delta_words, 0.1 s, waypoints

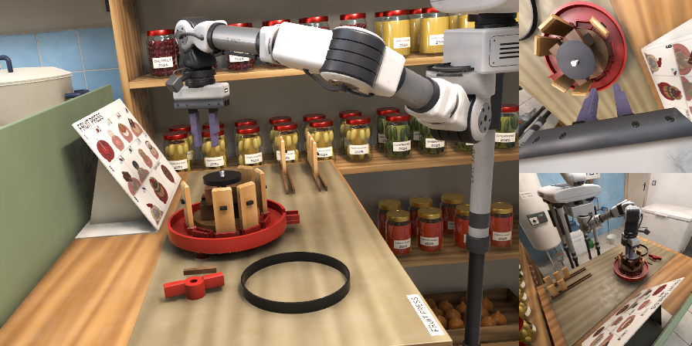R -132 225 1078, 0 100 0, -96 0 29, 28. Base. Camera 432, -2 27 96, 100 8 0

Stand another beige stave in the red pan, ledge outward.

R right 36 down 2 away 82 cw 36 B500500500
